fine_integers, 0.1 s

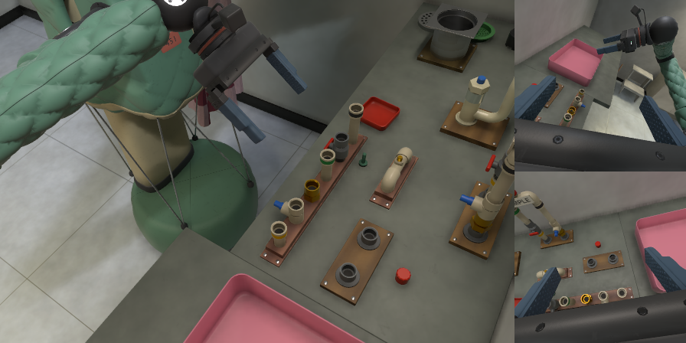R 678 -322 371, 76 1 -65, 1 -100 0, 110. L 642 39 452, 12 -96 -26, -97 -17 18, 110. Base. Camera 954 -723 817, -40 49 -77, 83 56 -8
67842,-32186,37053,-28532,-169,-13038,11000,64198,3870,45223,15935,-11587,10256,11000,0,0,0

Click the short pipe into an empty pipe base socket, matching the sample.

67928,-32880,37073,-28595,343,-13202,11000,64182,3876,45227,15943,-11573,10240,11000,-10,0,-1
